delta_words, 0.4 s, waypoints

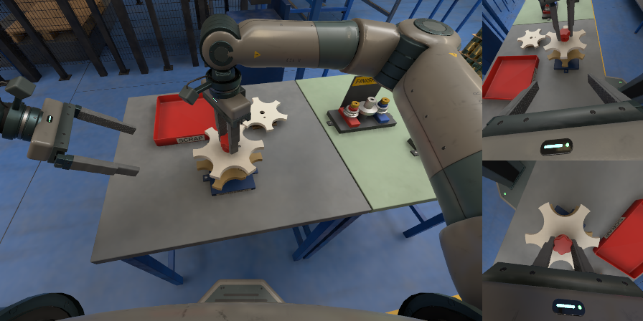R -34 422 376, 0 100 0, -58 0 82, 42. L -265 382 322, 68 69 25, 34 0 -94, 128. Base. Head 0 53. Camera 1443, 0 80 60, 100 0 0

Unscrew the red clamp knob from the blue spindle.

R right 1 up 2 ccw 62 close 10 L right 0 B500500500 E500500
